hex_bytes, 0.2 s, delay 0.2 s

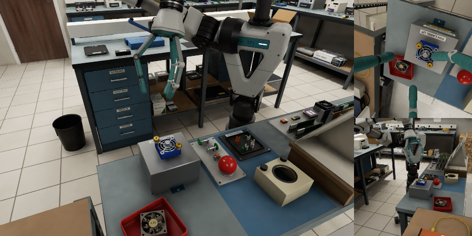R -46 274 528, -15 92 -36, 98 20 9, 69, tips 0 -41 199, 35 21 200, -36 21 199. Camera 531, 0 56 83, 100 0 0

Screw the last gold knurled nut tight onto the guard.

7F5803801800800800997800800800800800800800800800
